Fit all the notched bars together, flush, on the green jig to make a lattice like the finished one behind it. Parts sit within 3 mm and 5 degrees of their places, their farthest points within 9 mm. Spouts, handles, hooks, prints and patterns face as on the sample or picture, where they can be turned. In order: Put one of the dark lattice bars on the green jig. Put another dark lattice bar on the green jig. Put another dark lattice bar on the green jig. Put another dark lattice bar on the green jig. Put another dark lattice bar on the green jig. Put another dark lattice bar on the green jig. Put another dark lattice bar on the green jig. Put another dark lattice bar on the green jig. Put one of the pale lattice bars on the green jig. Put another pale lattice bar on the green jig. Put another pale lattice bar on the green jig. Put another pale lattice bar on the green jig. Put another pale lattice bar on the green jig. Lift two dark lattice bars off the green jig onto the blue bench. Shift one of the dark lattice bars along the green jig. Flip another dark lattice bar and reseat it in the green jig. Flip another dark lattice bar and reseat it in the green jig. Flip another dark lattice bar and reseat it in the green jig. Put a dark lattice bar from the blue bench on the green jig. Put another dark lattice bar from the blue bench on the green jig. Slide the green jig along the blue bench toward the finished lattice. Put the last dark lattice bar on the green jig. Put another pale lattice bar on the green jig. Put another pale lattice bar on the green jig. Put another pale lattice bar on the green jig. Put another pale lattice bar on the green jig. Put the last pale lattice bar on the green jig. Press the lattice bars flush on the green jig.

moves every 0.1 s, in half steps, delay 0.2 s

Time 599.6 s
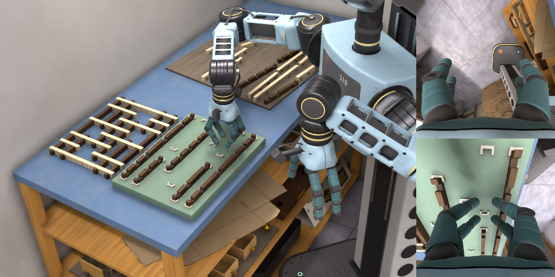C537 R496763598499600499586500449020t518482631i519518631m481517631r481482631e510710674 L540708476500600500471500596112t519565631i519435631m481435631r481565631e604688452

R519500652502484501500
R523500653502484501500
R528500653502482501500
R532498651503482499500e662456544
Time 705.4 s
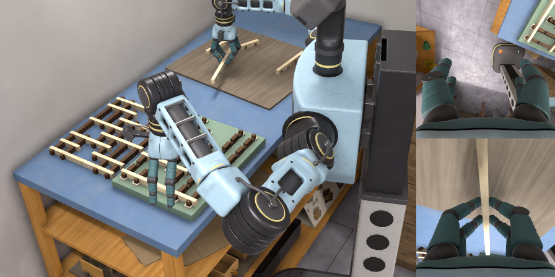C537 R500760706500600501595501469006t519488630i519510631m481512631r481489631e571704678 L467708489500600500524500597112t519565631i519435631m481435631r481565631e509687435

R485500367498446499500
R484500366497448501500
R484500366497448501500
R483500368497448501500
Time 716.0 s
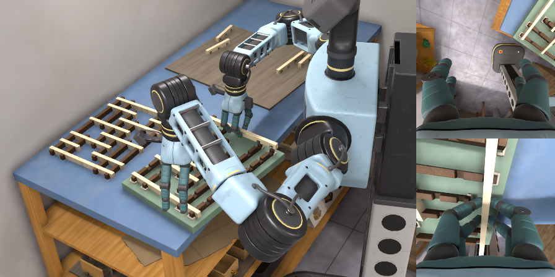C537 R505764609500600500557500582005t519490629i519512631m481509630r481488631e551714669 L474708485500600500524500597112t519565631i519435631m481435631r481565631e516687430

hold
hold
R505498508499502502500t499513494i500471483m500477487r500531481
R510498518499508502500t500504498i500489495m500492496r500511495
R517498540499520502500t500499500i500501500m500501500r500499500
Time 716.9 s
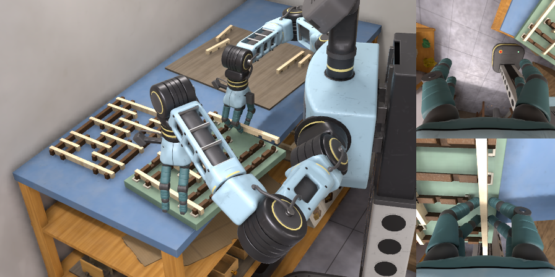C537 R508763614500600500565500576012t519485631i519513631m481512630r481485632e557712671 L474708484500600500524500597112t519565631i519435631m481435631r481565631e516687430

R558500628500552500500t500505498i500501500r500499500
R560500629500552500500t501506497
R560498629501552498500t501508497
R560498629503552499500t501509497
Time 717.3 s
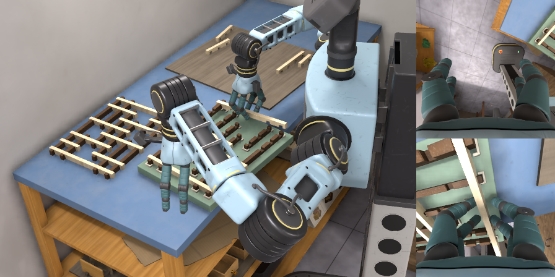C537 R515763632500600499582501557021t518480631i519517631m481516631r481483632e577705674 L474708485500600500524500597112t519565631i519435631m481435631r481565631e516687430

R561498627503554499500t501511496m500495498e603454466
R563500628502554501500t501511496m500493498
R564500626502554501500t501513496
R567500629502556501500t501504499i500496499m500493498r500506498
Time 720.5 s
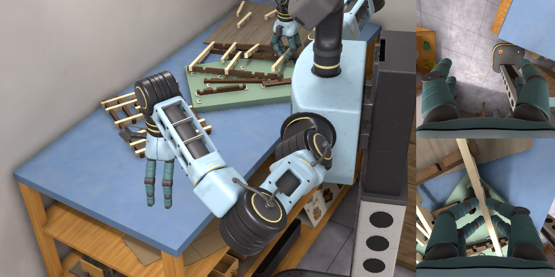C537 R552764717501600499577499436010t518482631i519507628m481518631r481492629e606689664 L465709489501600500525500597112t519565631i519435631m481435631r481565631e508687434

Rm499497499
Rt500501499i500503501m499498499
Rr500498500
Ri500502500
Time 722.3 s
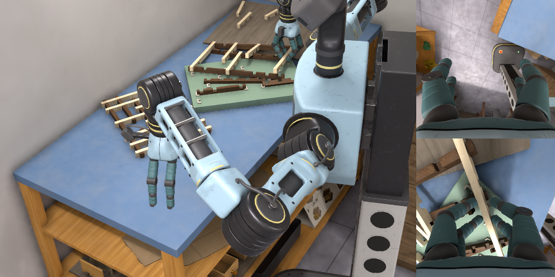C537 R554764716500600500577500436018t518480631i519514631m481518631r481487631e606689664 L467708488500600500525500597112t519565631i519435631m481435631r481565631e508687434

hold
hold
R504506500498498499500t500503499i500499499m500497499r500502499
R502506504498492499500t500504499i500498499m500496499r500503499
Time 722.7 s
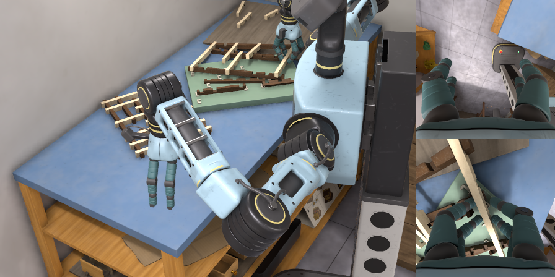C537 R555766715499600500576501435020t518479631i519515631m481518631r481486631e607689663 L467708488500600500525500597112t519565631i519435631m481435631r481565631e509687434

R502506508498480499500i500497499
R503506514498470499500t500506499i500495499m500493498r500505498
R503506518498464499500i500494499m500492498r500505498
R501506520498464499500i500497499m500494498r500503499
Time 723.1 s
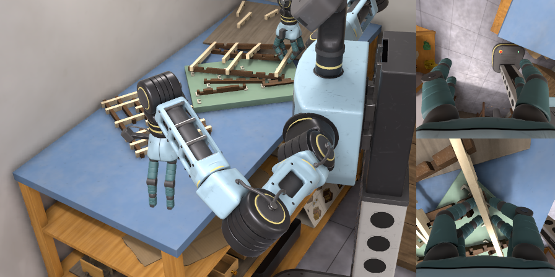C537 R555766716500600500579501438017t518480631i519513630m481518631r481488630e607689664 L467708488500600500525500597112t519565631i519435631m481435631r481565631e509687434

R501506517501468498500t501501500i500501500m500496499r500501500
R499508513501474498500t501499500m500498499r500499500
R499508509i500502501m500499500r500499501
R500506504500490500500t500498501i500502501r500498501
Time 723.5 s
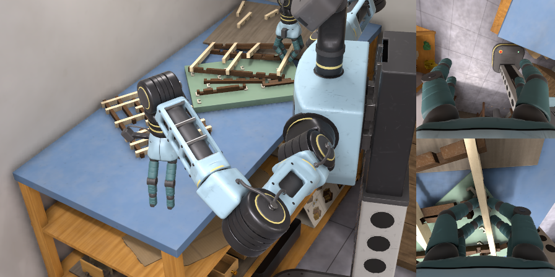C537 R555766718500600499589500454010t518484630i519510629m481516631r481490629e605690665 L467708488500600500525500597112t519565631i519435631m481435631r481565631e508687434

Ri500507502m500503501r500492502
hold
Rt499497502i500505501m500503501r500494501
Rm500501500r500496500
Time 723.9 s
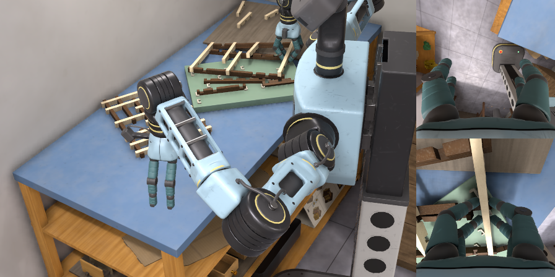C537 R555767719500600500592500461014t519484630i519513630m481516631r481488631e604691666 L467708488500600500525500597112t519565631i519435631m481435631r481565631e508687434

Rr500497500
Rr500497500
Rt500497501
R500504500498496499500t500492501i500504500m500503500r500493500
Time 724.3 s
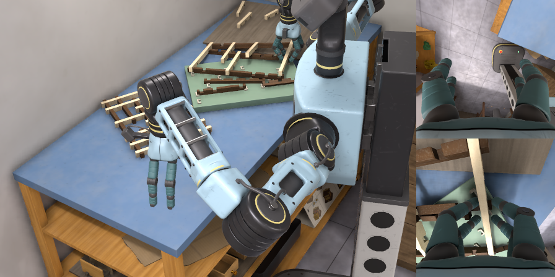C537 R555767720500600500592500461019t518483631i519518631m481518631r481483631e604690666 L467708488500600500525500597112t519565631i519435631m481435631r481565631e508687434

R500504500498490499500t500491501r500493500
R498502499498486499500i500503500m500503500r500493500
R501492498500486500500
R501480498
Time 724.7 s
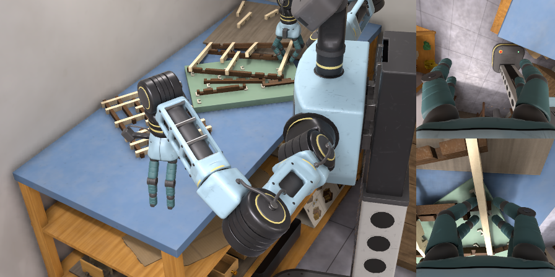C537 R555767720500600500593500462026t519478631i519520631m481520631r481479631e604691666 L467708488500600500525500597112t519565631i519435631m481435631r481565631e509687434

R501468498t500499500r500499500
R501454498t500502500r500502501
R501440498t500504499r500503500e509496494
R501438498r500503500e509498494
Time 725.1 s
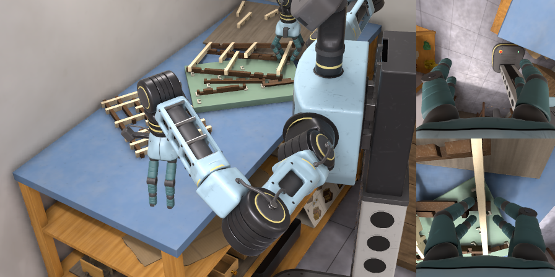C537 R555765720501600500595500468031t519474632i519521631m481521631r481475631e605690665 L467708488500600500525500597112t519565631i519435631m481435631r481565631e509687434

R501446498
R496446500
R486436503r500501500
R465424506
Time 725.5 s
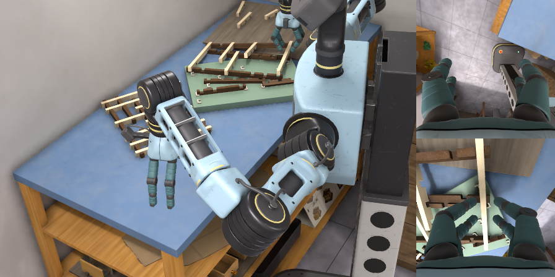C537 R555757720501600500595500468027t519478631i519521631m481521631r481477631e606689664 L467708488500600500525500597112t519565631i519435631m481435631r481565631e508687434

R438416512
R414422516
R394436520
R390456520
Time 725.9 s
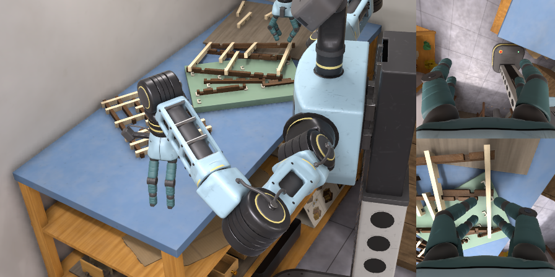C537 R551746721500600500595500468027t519478631i519521631m481521631r481478631e603689666 L467708488500600500525500597112t519565631i519435631m481435631r481565631e508687434

R395474519
R412488515
R434494510
R458498506
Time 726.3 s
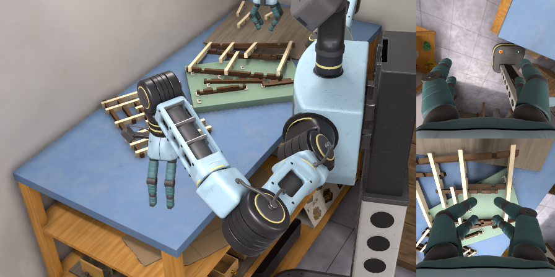C537 R534737724501600500595499468027t519478631i519521631m481521631r481478631e590694673 L467708488500600500525500597112t519565631i519435631m481435631r481565631e508687434

R476498504
hold
R496498500
hold
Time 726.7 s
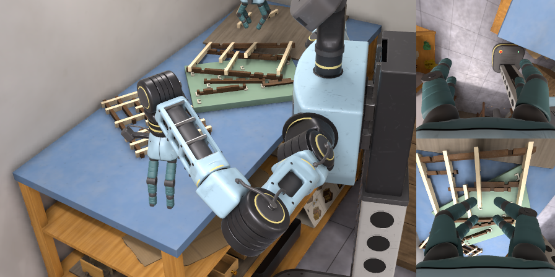C537 R526737726501600500595499468027t519478631i519521631m481521631r481478631e580698676 L467708488500600500525500597112t519565631i519435631m481435631r481565631e509687434

hold
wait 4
R500498496
hold
hold
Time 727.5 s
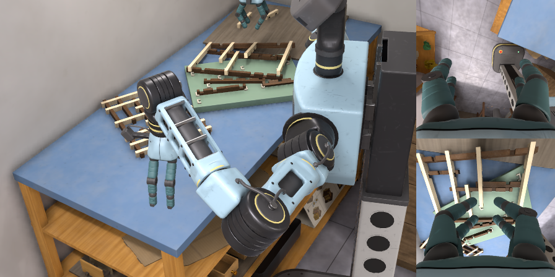C537 R525737726501600500595499468027t519478631i519521631m481521631r481478631e580699676 L467708488500600500525500597112t519565631i519435631m481435631r481565631e509687434

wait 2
R495498492500496500500t500502500i500496499m500497499r500503499
R489500484500494500500t500506498i500490497m500490497r500509497
R474502467499488502500t500502500i500496499m500496499r500504499
R459508450499482502500t500506498i500490497m500490497r500510497
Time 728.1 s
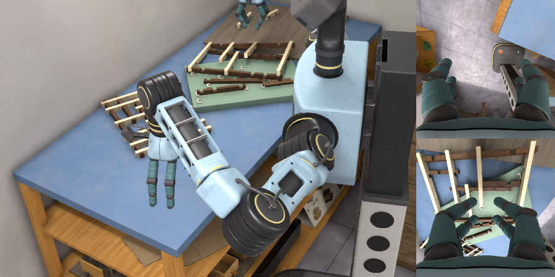C537 R525737726501600500595499468026t519479631i519521631m481521631r481479631e580699676 L467708488500600500525500597112t519565631i519435631m481435631r481565631e509687434

R444518436499476502500t500500501i500499500m500499500r500500501
R436528426500472500500t500499501i500504502m500504502r500497502
R436536426500470500500
R443538433499472502500
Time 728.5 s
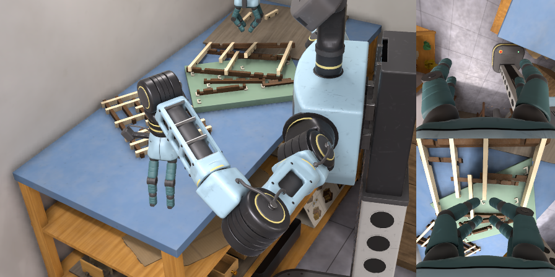C537 R519738720500600500597500476013t519484630i519513629m481513629r481487629e580699676 L467708488500600500525500597112t519565631i519435631m481435631r481565631e509687434

R455534448499478502500
R468526461499486502500i500501500m500501500
R480516475499492502500r500499500
R490508486
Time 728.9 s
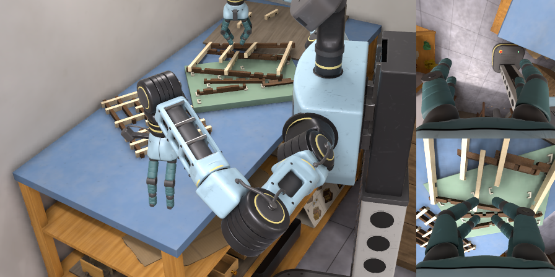C537 R509744709500600500600500491021t519481631i519518631m481518631r481482631e577700676 L467708488500600500525500597112t519565631i519435631m481435631r481565631e509687434

hold
R499500497500498500500
hold
hold
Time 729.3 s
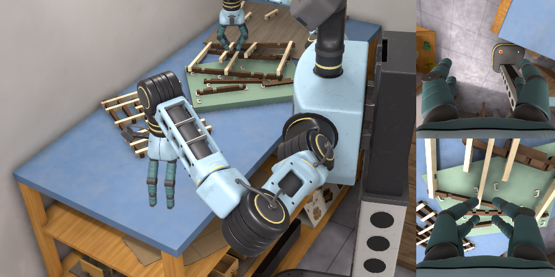C537 R507746706500600500600500495021t519481631i519519631m481519631r481481631e576701677 L467708488500600500525500597112t519565631i519435631m481435631r481565631e509687434

hold
B500500503
B499499514
B497499529
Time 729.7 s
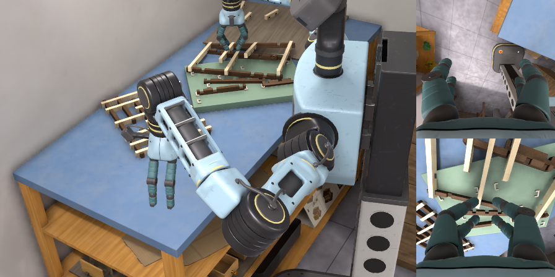C537 R506746706500600500600500496021t519481631i519519631m481519631r481481631e576701677 L467708488500600500525500597112t519565631i519435631m481435631r481565631e509687434

B495498544
B494497556
B494496566
B493496573
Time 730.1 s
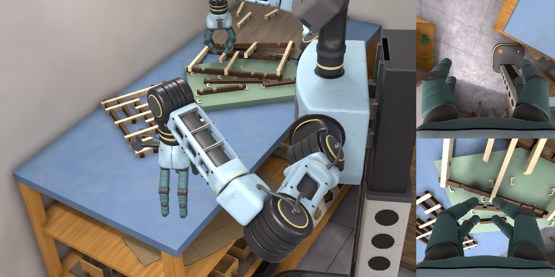C537 R493746700500600500600500505021t519481631i519519631m481519631r481481631e568701677 L474708479500600500515500599112t519565631i519435631m481435631r481565631e518687430

B493497576
B493497575
R504498498 B493497571
B493496564
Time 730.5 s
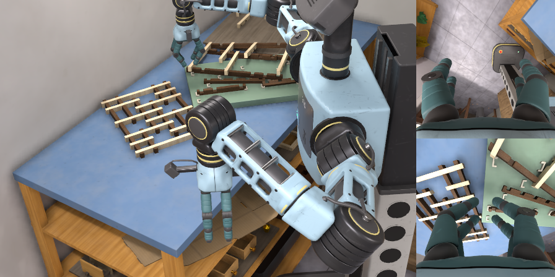C537 R466746681500600500597500526021t519481631i519519631m481519631r481481631e545701675 L494708462500600500494500600112t519565631i519435631m481435631r481565631e546687423

B495497555
B496498542
B497499527
B499499511
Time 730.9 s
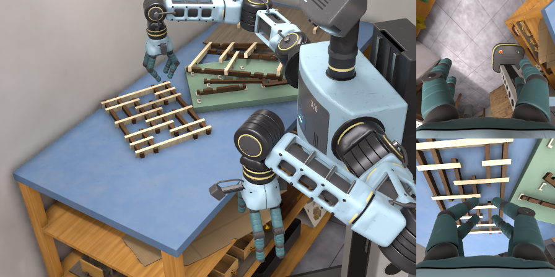C537 R447746662500600500591500542021t519481631i519519631m481519631r481481631e524701668 L513708450500600500477500597112t519565631i519435631m481435631r481565631e573687421

hold
hold
hold
hold
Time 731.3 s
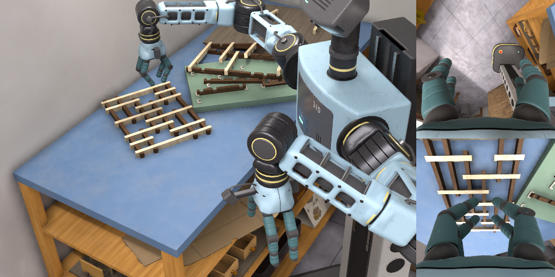C537 R444746658500600500589500545021t519481631i519519631m481519631r481481631e519701666 L516708449500600500474500597112t519565631i519435631m481435631r481565631e579687421

hold
R503502499
R501510498
R500522500
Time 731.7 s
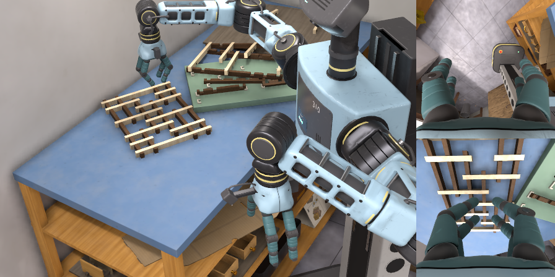C537 R444746658500600500589500545021t519481631i519519631m481519631r481481631e519701666 L516708449500600500474500597112t519565631i519435631m481435631r481565631e579687421

R501534498
R499550497
R499562497
R497570498
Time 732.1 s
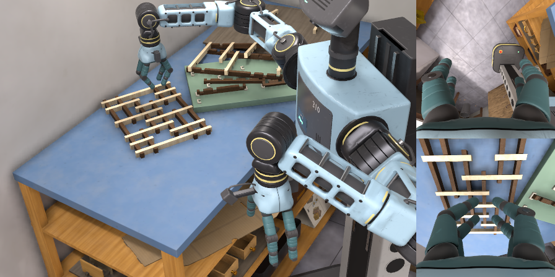C537 R444750658500600500589500545021t519481631i519519631m481519631r481481631e519702666 L516708449500600500474500597112t519565631i519435631m481435631r481565631e579687421

R498574499
R498568499
R499558497
R501544498
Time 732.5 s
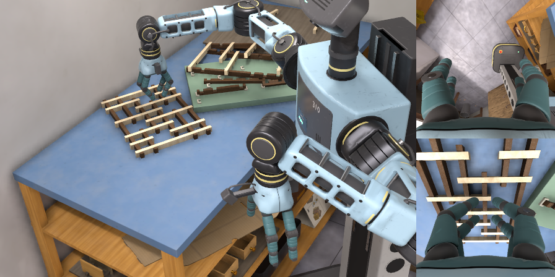C537 R443761657501600500589500545021t519481631i519519631m481519631r481481631e519703666 L516708449500600500474500597112t519565631i519435631m481435631r481565631e579687421

R501530498
R501518498
R503510499
hold
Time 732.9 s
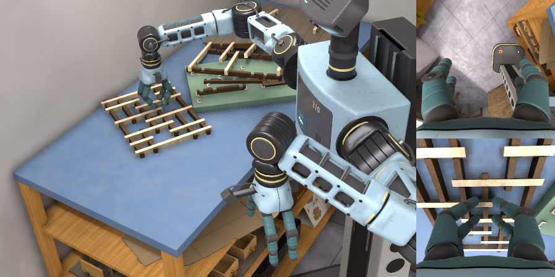C537 R443768657500600500589500545021t519481631i519519631m481519631r481481631e518704666 L516708449500600500474500597112t519565631i519435631m481435631r481565631e579687421

hold
hold
R500510500
R500522500502500501500
R501532498
